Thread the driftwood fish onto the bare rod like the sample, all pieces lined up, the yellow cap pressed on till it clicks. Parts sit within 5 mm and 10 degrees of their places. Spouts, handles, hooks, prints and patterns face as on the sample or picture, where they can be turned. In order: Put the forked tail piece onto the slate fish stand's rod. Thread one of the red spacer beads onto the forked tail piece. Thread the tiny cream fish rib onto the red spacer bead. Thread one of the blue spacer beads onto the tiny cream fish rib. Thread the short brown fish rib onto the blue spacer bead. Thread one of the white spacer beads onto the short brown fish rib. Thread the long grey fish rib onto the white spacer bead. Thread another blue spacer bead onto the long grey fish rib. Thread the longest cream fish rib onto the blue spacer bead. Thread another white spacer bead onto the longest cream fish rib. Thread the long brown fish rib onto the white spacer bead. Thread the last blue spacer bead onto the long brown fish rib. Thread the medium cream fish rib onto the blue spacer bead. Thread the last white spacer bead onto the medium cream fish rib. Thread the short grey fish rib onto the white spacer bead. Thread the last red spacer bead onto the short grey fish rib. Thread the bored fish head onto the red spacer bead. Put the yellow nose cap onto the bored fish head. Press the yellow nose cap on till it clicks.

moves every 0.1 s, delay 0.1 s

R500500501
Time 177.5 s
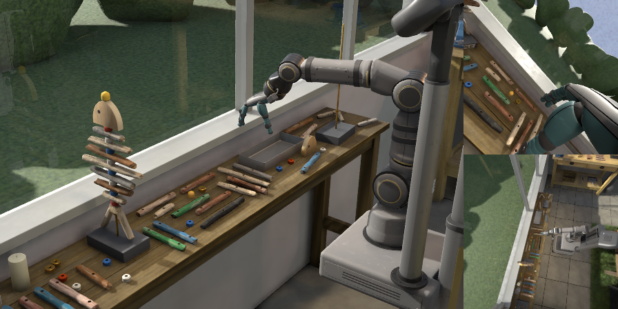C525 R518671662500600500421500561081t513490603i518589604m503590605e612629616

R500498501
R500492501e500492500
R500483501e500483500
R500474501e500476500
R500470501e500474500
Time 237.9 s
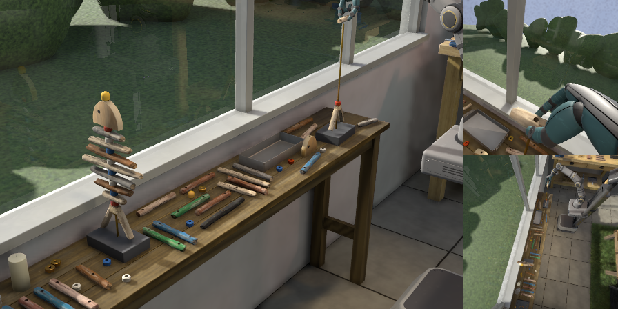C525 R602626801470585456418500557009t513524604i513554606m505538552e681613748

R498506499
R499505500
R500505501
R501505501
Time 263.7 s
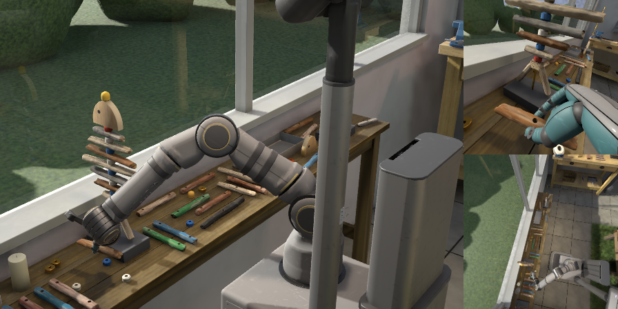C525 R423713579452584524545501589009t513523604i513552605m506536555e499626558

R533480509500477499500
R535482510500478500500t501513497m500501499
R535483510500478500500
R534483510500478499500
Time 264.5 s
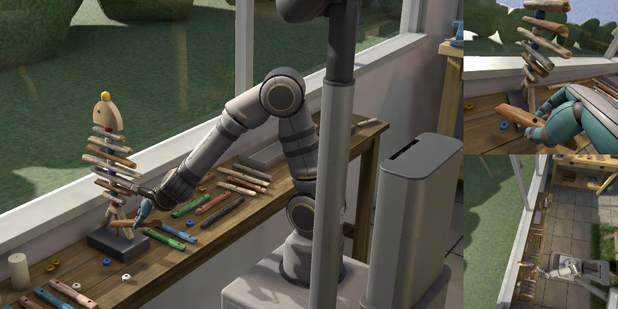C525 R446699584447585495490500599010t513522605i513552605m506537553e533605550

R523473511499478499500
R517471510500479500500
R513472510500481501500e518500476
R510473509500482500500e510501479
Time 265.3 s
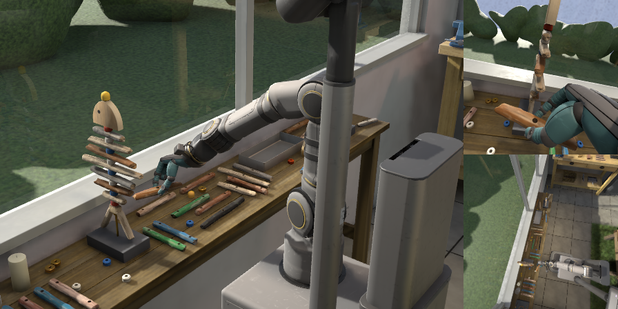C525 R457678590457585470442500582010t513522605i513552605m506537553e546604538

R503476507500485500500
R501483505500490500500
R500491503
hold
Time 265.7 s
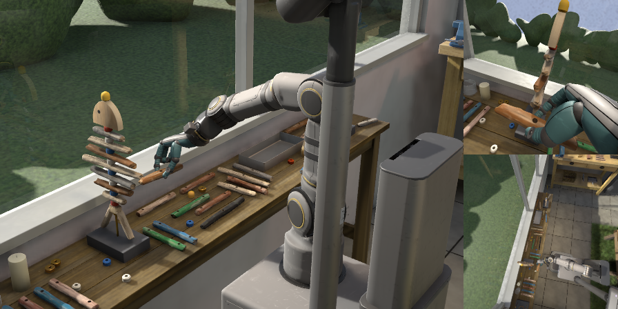C525 R459671592462585463430500571010t513522605i513552605m506537553e546604539

R500500501500499500500
hold
hold
hold
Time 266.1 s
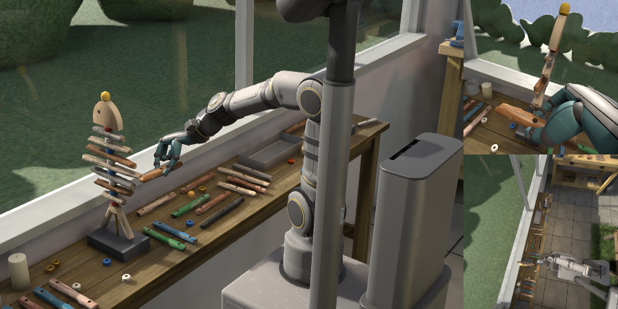C525 R459670592463585462428500570010t513522605i513552605m506537553e546604539

B500499500
B500496500
B500491500
B500485500
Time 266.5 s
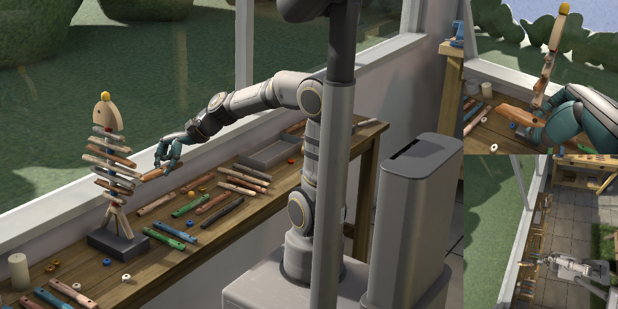C525 R459670593463585462428500570010t513522605i513552605m506537553e546604540

B500479500
B500473500
B500468500
B500463500
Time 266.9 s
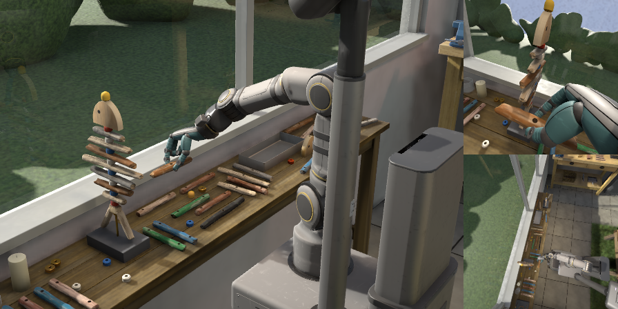C525 R465670600463585462428500570010t513522605i513552605m506537553e552604546

B500458500
B499454500
B499450500
B500445499
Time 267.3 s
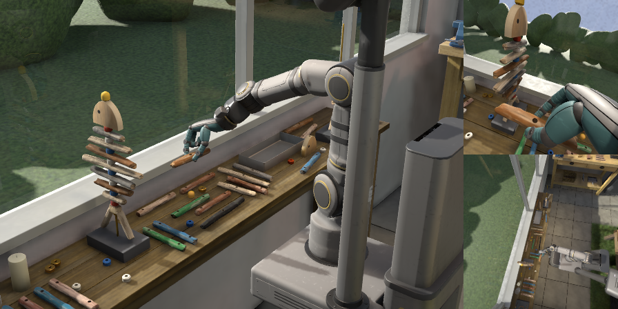C525 R477670614463585462428500570010t513522605i513552605m506537553e563604560

B500441499
B500438500
B500435500
B500432500
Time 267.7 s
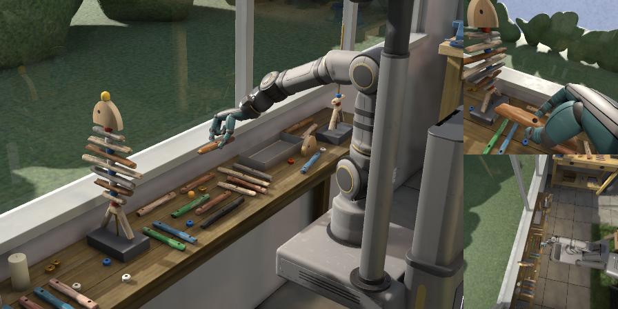C525 R494670634463585462428500570010t513522605i513552605m506537553e578604579

B500429500
B499427500
B499426500
B500425500
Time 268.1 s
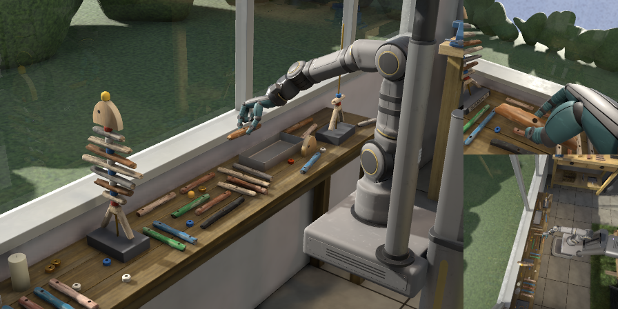C525 R513670658463585462428500570010t513522605i513552605m506537553e597604602

B500424500
B500424499
B499424499
B499425500
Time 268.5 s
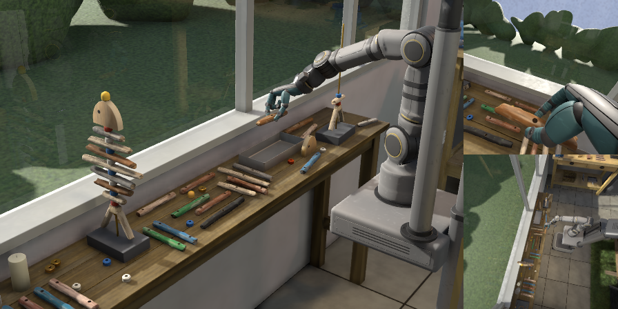C525 R534670683463585462428500570010t513522605i513552605m506537553e618604626

B500426500
B500428500
B500429500
B500431500
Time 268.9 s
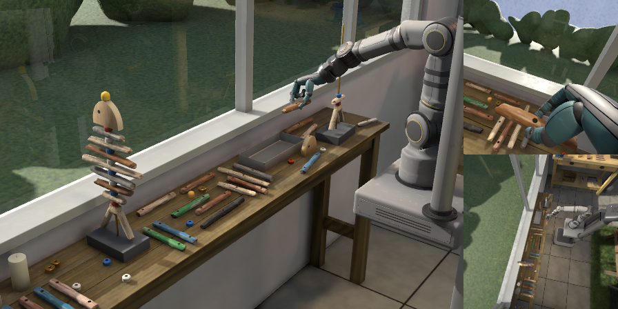C525 R554670707463585462428500570010t513522605i513552605m506537553e638604651

B500434500
B499438500
B499441500
B500444499
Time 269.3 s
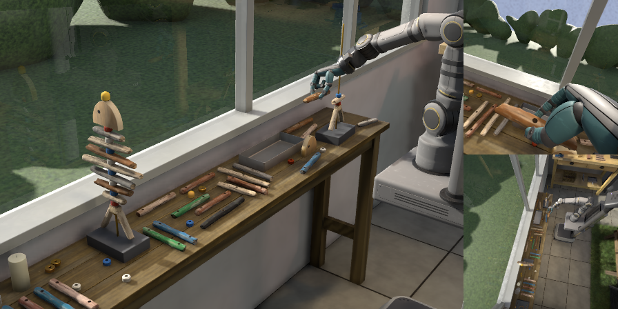C525 R572670728463585462428500570010t513522605i513552605m506537553e657604672

B500448499
B500453500
B500458500
B500463500
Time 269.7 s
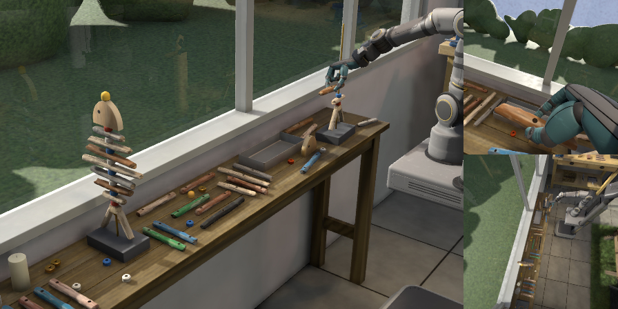C525 R587670746463585462429500570010t513522605i513552605m506537553e674604693

B500468500
B499473500
B499478500
B500484500
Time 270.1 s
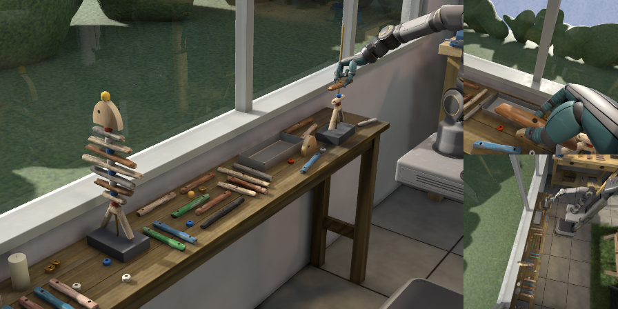C525 R594670755463585462429500570010t513522605i513552605m506537553e680604700

B500489500
R498500500
hold
hold
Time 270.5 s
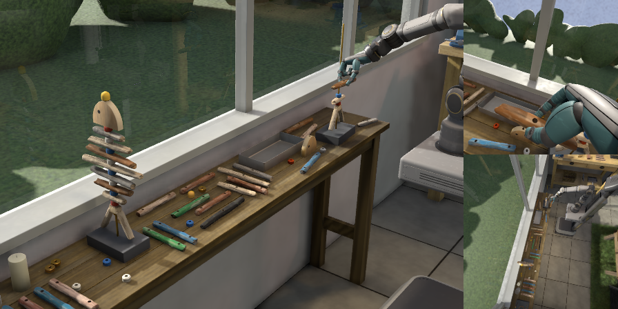C525 R597670758463585462429500570010t513522605i513552605m506537553e683604704

hold
hold
R500494503500496500500
R500486505500493500500
R501472509500489500500
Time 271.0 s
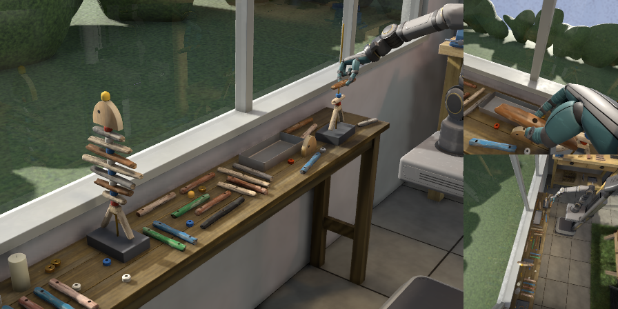C525 R596669757463585462428500569010t513522605i513552605m506537553e683604704

R502461513500487500500
R503452518500490500500t502514496i502489497
R503447522
R504447527
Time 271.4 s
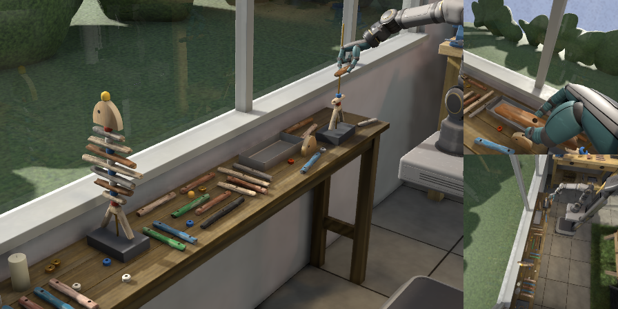C525 R597655762469585457419500558010t513523604i513553606m506537553e682604709

R505449531
R506454538499500500500
R506459543499499500500
R505467549
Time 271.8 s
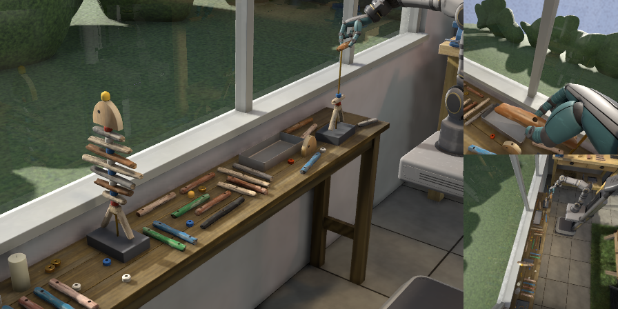C525 R599637773470585457418500557009t513524604i513553606m506537553e678604717

R505473553
R503480552
R502486547
R501492538
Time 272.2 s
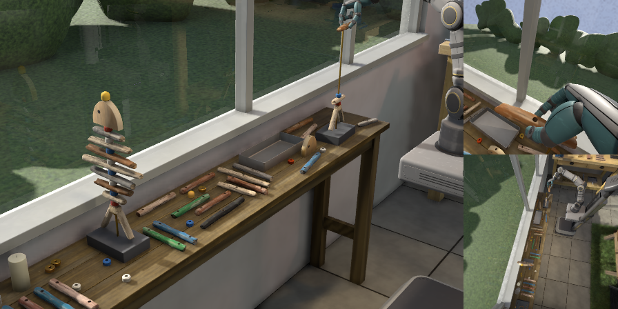C525 R601628791470585456418501557009t513524604i513553606m506537553e673610734

R501495528
R500498516
R500499507
hold
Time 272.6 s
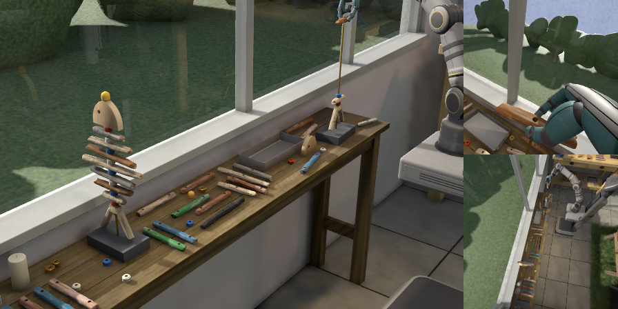C525 R601626800470585456418500557009t513524604i513553606m506537553e670614742

hold
hold
R499501501
R499503501
R499505501t501512497i502487496
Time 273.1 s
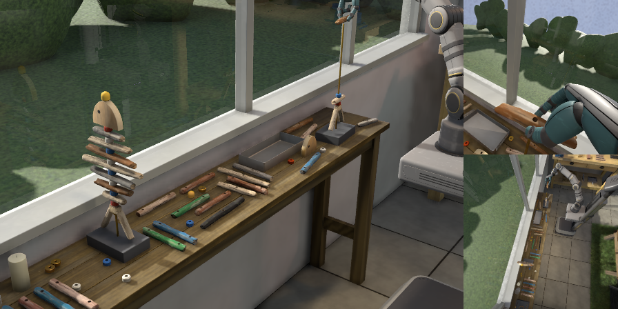C525 R601626801470585456418500557009t513524604i513553606m506537553e670614742

R500505500
R500505500
R500505500
R500505501
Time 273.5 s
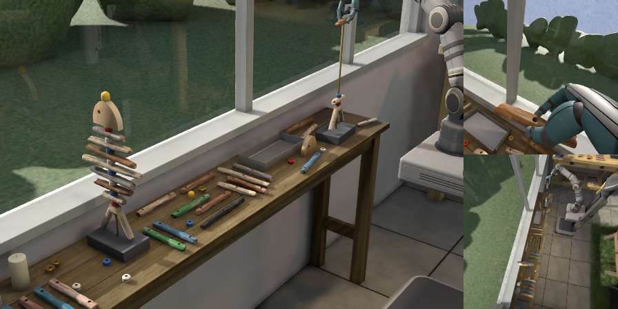C525 R601628801470585456418500557009t513524604i514553606m506537553e671614742

R500505501
hold
hold
hold
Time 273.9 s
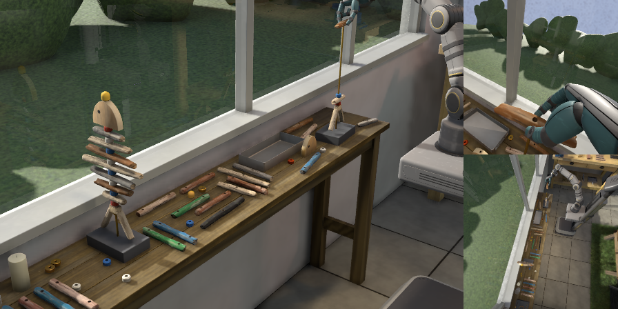C525 R601630801470585456418500557009t513524604i514553606m506537553e671613741

R500511500
R500523500
R500538500
R500549500
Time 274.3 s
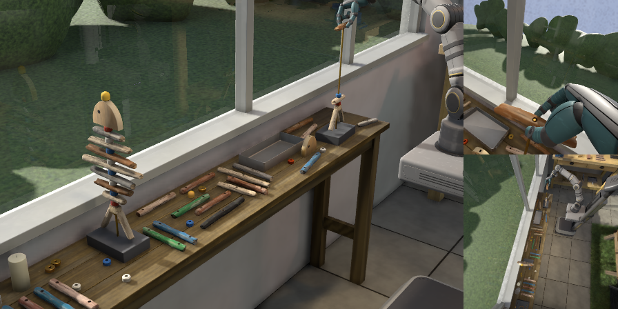C525 R601633801470585456418500557009t513524604i514553606m506537553e671613740

R500558500
R500562500
R501563501
R501563501
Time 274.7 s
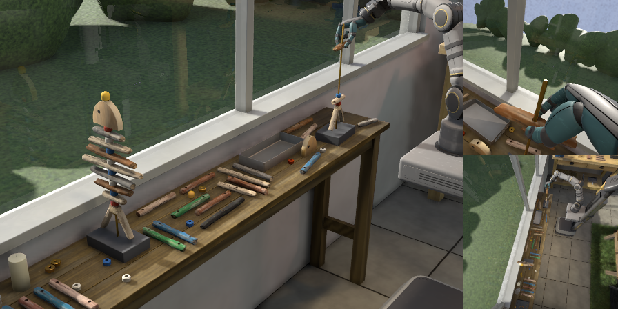C525 R601652801470585456418500557009t513524604i514553606m506537553e673612739

R500563501
R500562500
R500557500
R500549500
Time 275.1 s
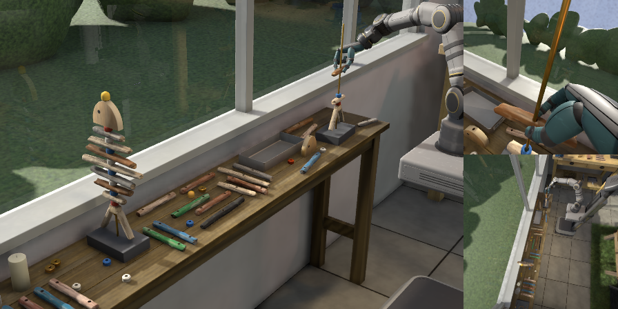C525 R601675801470585456418500557009t513524604i514553606m506537553e672614742

R500539500
R500528500
R500516500
hold
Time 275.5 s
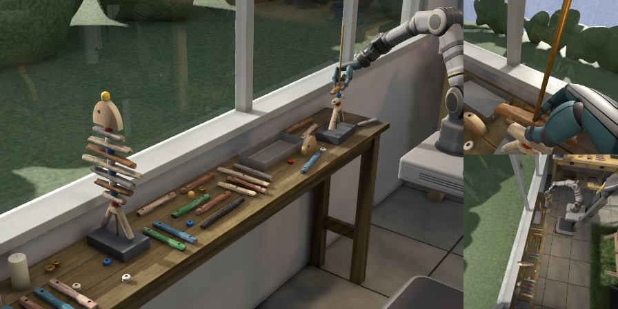C525 R601691801470585456418500557009t513524604i514553606m506537553e671617747

hold
hold
R500500500t501509498i500490497
R500501500t500503499i500497499
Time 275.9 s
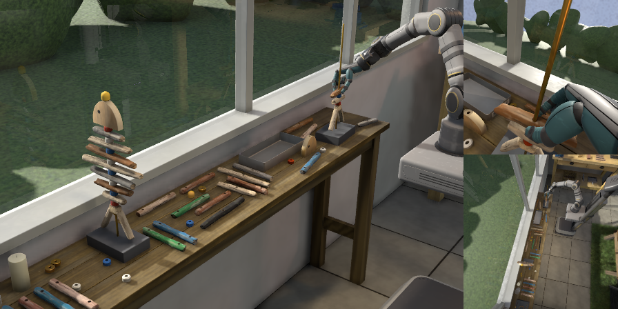C525 R601692801470585456418500557009t513523604i514553606m506537553e671618748

Rt500499500i500501500
R500502501t500499500i501501500
R500501501t500498500i501502500
R501499502t500498500i500502500
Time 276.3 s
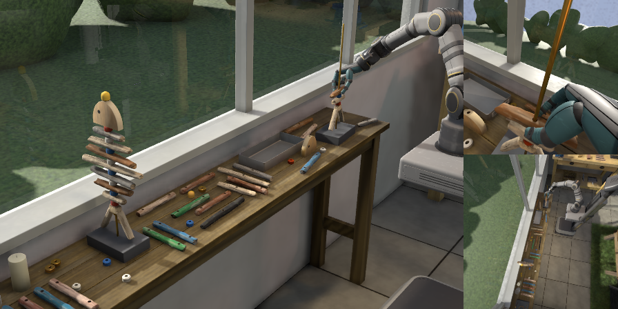C525 R601693801470585456418500557012t513522604i513555606m506537553e671618748

R505490506t500495500i500507500m500500501
R510480513t500492500i500509500m500499505
R517468518t500494500i500507499m500500505
R523459517i499504499m500500505
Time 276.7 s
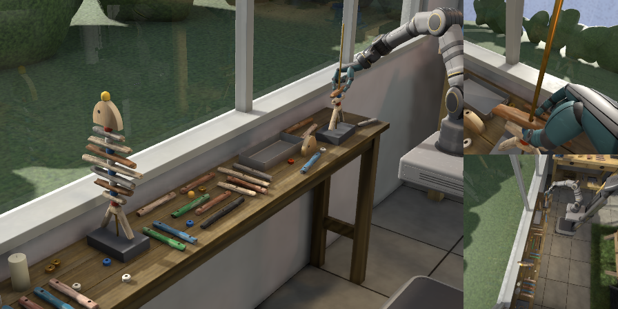C525 R603689804470585456418500557021t513516604i514563606m506537556e672617748

R525457501i499501500m499500505
R524460482
R521469461500501500500m500500503
R516476448
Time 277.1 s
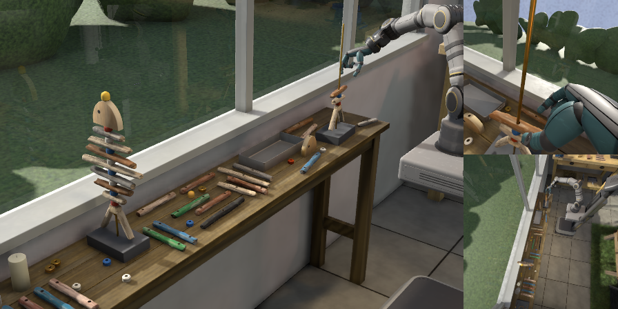C525 R611676804470585457418500557024t513514604i513565606m505537561e675613742

R509483439500502500500
R502488436499502500500
R491490436499502500500
R482491438499502499500
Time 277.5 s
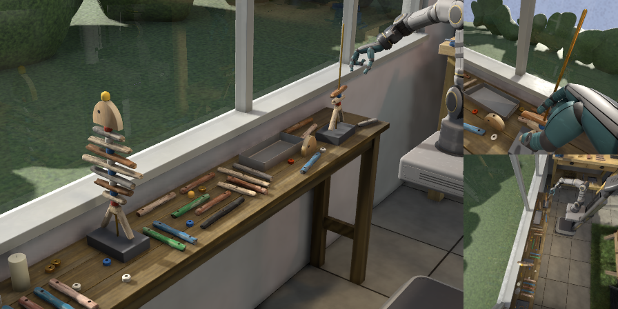C525 R615668784468585458419499559024t513514604i513565606m505537562e679605722

R472492442500502499500
R465493446500502500500
R459493451499502500500
R455493455499502500500
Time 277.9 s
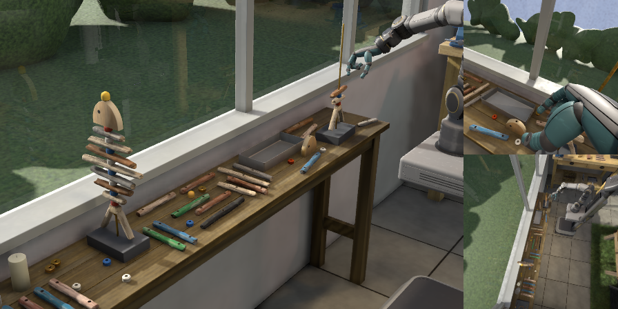C525 R604665761467585459421500562024t513514604i513565606m505537562e683604703

R454494461500502500500
R456495467500502501500
R464496475500502501500
R472497482
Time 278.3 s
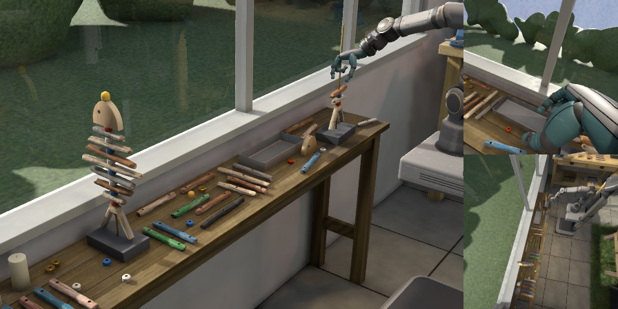C525 R590663748467585459423500564024t513514604i513565606m505537562e683604701

R484498490
hold
hold
hold
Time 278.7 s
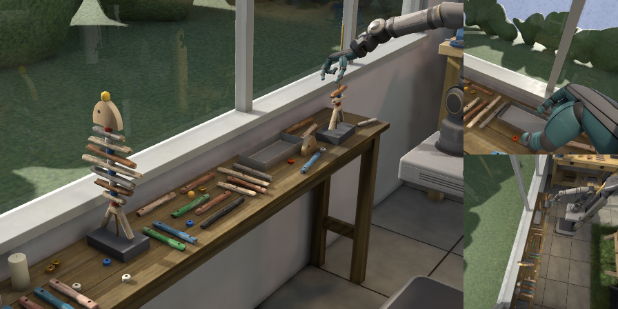C525 R582663743466585460424500565024t513514604i513565606m505537562e681604703

hold
hold
hold
R500501502
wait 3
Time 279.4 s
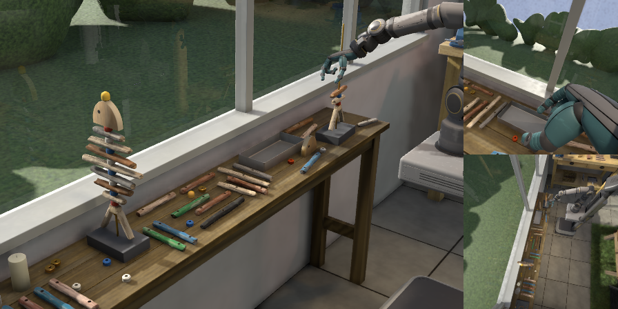C525 R582663743466585460424500564024t513514604i513565606m505537562e681604703

hold
B502504500
B505512500
R499500500 B508521500
B512529500
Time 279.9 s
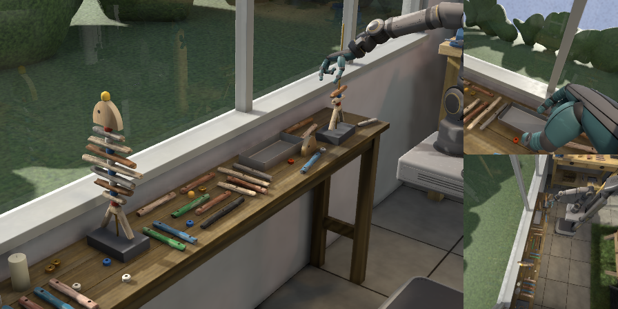C525 R578663741465585460424500564024t513514604i513565606m505537562e677604701

B515537500
B518544499
B521550499
B523555500
